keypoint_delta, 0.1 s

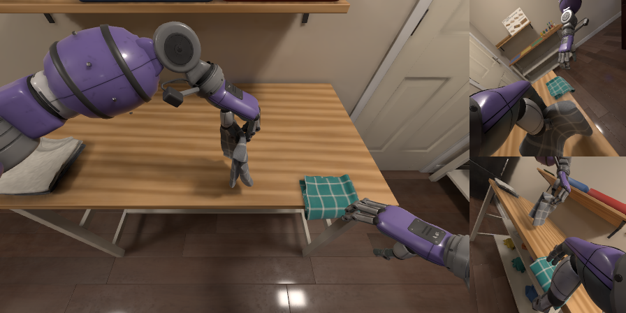R 286 443 132, -13 96 23, -59 -26 77, 75, tips 15 2 124, 21 92 125, 4 92 125, -12 92 122. L 12 326 310, 0 100 0, -100 0 1, 0, tips 14 -41 123, 16 -56 126, 3 -53 124, -12 -49 121. Base. Head 0 52. Camera 1318, 0 78 62, 100 0 0

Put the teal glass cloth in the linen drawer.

R498507494488500515512491517t500500500i500500500m500500500r500501500 L500500500t504476489i503518492m501506497r500500500 B500500500
